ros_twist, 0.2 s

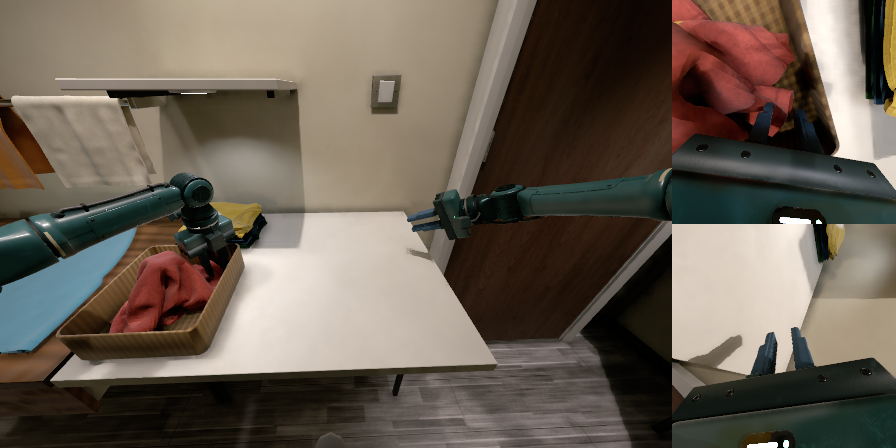R 632 -225 112, 49 70 -52, 21 49 85, 21. L 552 289 39, 2 3 -100, 82 -58 -1, 30. Base. Head -1 31. Camera 119 -2 425, 85 -2 -52, -2 -100 0

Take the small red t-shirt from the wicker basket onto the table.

right_twist: {linear: {x: 0.000, y: 0.000, z: 0.000}, angular: {x: 0.00, y: 0.00, z: 0.00}}
right_gripper: {position: 0.021}
left_twist: {linear: {x: 0.000, y: 0.001, z: -0.012}, angular: {x: 0.00, y: 0.00, z: 0.00}}
left_gripper: {position: 0.030}
cmd_vel: {linear: {x: 0.000, y: 0.000}, angular: {z: 0.00}}
head: {pan: 0.00, tilt: 0.00}
